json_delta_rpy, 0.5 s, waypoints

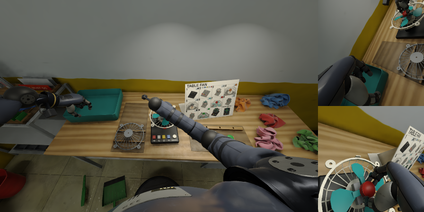R 542 -143 146, -2 0 -100, 62 -78 -2, 31, tips 13 23 124, 24 70 125, 5 69 124, -10 43 56, -22 42 51. L 530 298 305, 6 6 -100, -68 74 0, 26, tips 15 -19 124, 15 -76 125, 6 -44 74, -10 -40 66, -21 -39 60. Camera 124 -16 752, 62 -13 -77, -21 -98 0

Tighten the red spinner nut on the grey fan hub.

{"right": {"position": {"x": 2.0, "y": 0.8, "z": 0.6}, "rotation": {"roll": -0.1, "pitch": 0.2, "yaw": 0.1}, "grip": 0.55, "thumb": {"thumb_x": 1.2, "thumb_y": -12.6, "thumb_z": 0.1}, "index": {"index_x": -0.1, "index_y": 10.3, "index_z": 1.0}, "middle": {"middle_x": 0.5, "middle_y": 11.9, "middle_z": 1.1}, "ring": {"ring_x": 0.0, "ring_y": -1.5, "ring_z": 4.0}, "little": {"little_x": 0.5, "little_y": -1.5, "little_z": 3.0}}, "left": {"position": {"x": 1.0, "y": 0.4, "z": -0.5}, "rotation": {"roll": 0.0, "pitch": 0.1, "yaw": 0.0}, "thumb": {"thumb_x": -0.1, "thumb_y": -0.2, "thumb_z": 0.0}, "index": {"index_x": 0.0, "index_y": 0.0, "index_z": -0.1}, "middle": {"middle_x": 0.0, "middle_y": -0.1, "middle_z": 0.2}, "ring": {"ring_x": 0.0, "ring_y": -0.1, "ring_z": 0.1}, "little": {"little_x": 0.3, "little_y": 0.1, "little_z": 0.0}}}
